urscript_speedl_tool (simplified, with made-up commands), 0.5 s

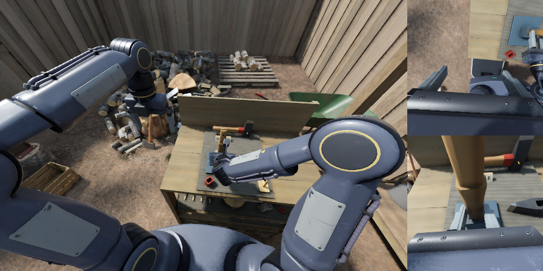R 86 544 414, 7 58 81, 100 -1 -8, 31. L -169 320 357, 0 100 0, 99 0 -11, 110. Base. Camera 664, 0 71 70, 100 0 0

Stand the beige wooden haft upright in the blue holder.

right: speedl(in_tool([0.000, -0.001, 0.001, 0.00, 0.00, 0.00]), a=5)
right: rq_move(147)
left: speedl(in_tool([0.000, 0.000, 0.000, 0.00, 0.00, 0.00]), a=5)
left: rq_move(0)
set_base([0.000, 0.000, 0.000])
